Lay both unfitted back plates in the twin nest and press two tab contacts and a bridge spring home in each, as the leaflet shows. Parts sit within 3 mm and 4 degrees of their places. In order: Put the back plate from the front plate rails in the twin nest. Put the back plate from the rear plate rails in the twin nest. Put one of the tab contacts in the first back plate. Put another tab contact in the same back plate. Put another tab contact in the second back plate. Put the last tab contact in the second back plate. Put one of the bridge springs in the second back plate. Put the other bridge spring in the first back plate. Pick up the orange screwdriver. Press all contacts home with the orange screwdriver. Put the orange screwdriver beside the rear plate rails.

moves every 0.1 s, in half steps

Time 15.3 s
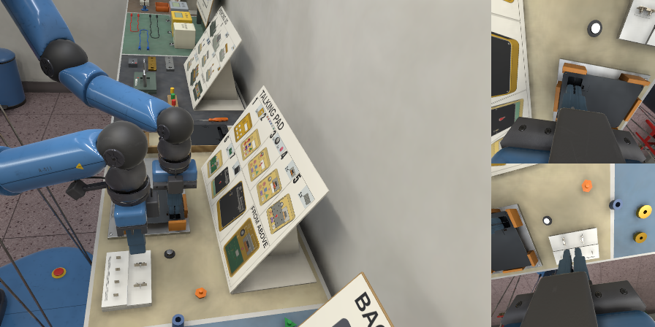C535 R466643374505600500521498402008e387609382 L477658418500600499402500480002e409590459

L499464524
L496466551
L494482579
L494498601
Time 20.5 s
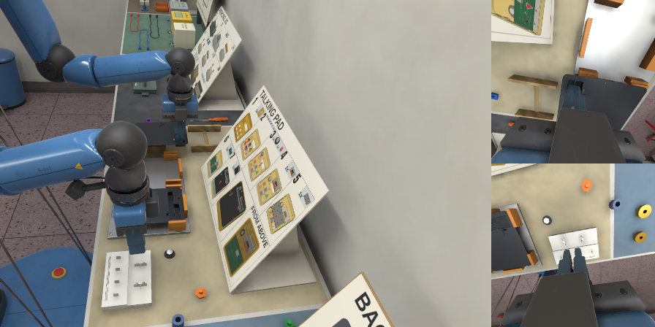C535 R466643374505600499521498402008e387609382 L471651482501600502402501480000e392603487

L494500402503500501500
L495500403502500499500
L494502408502500499500
L495508427
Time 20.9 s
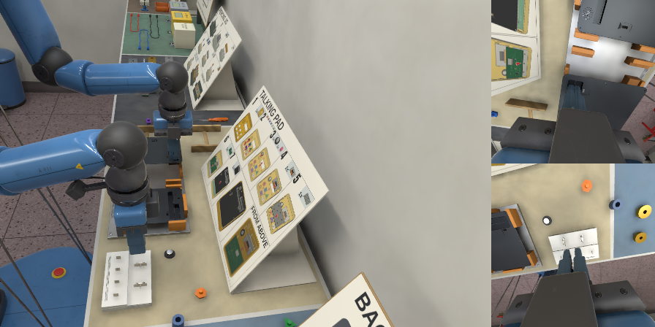C535 R466643374505600499521498402008e387609382 L470652461501600504402502480000e392603480

L498514449500500500500
L498522473
L501526491
L499516498
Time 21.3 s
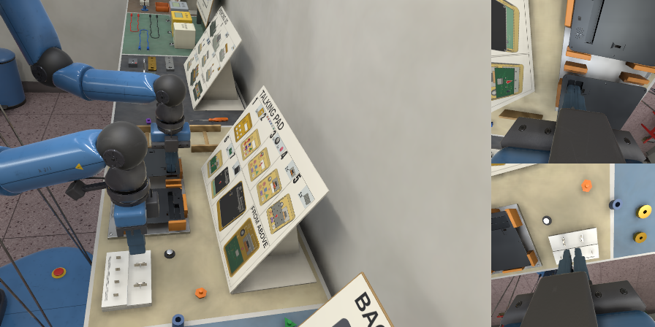C535 R466643374505600499521498402008e387609382 L469656456501600505402502479000e393602478

L500504500
hold
hold
L500504500
L498510501501500497500
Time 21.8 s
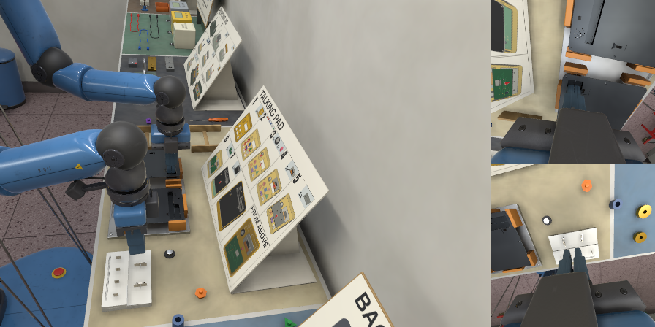C535 R466643374505600500521499402008e387609382 L469658456501600504402502480000e393602478

L497510499
L499506496500500500500
L499504498497500503500
L500506500494500502500
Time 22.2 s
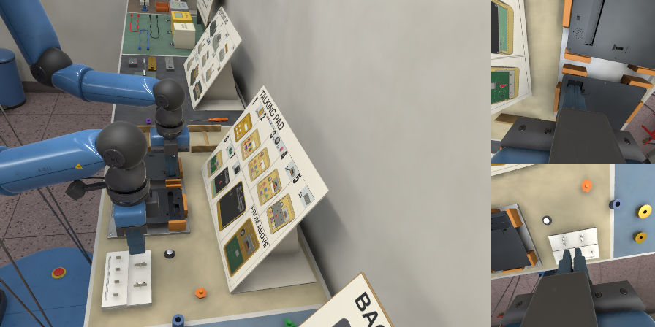C535 R466643374505600499521498402008e387609382 L469660455501600503402501480000e392603478

L500506500494500502500
L498506501494500502500
L500504500496500501500
hold
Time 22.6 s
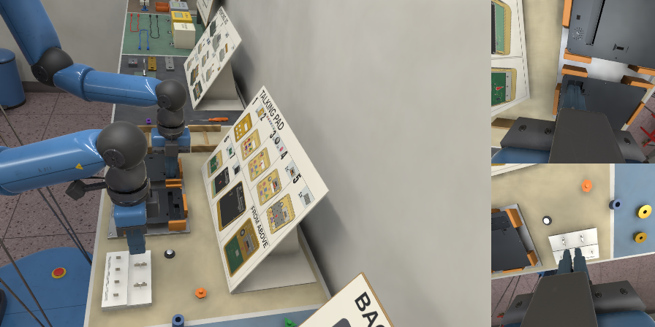C535 R466643374505600499521498402008e387609382 L469661455500600500402500480000e393603478

hold
L500500500500500500510
L500500500500500500507
hold
hold
